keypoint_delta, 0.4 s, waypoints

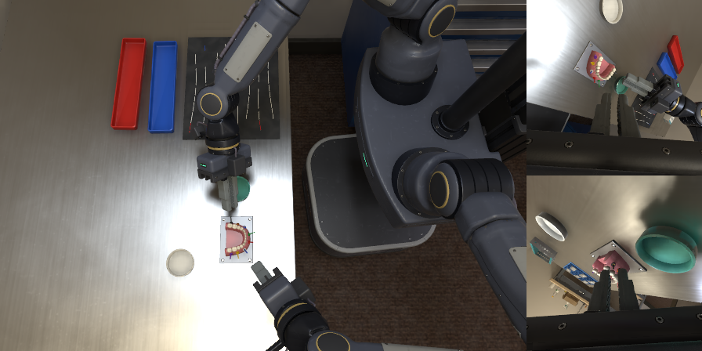R -73 807 184, 6 64 -76, 67 54 51, 9. L -5 702 35, -40 71 57, -41 -70 58, 8. Camera 860, 0 96 29, 100 0 0

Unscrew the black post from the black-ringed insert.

R501516479498498498503503502 L500500500498497502502503497
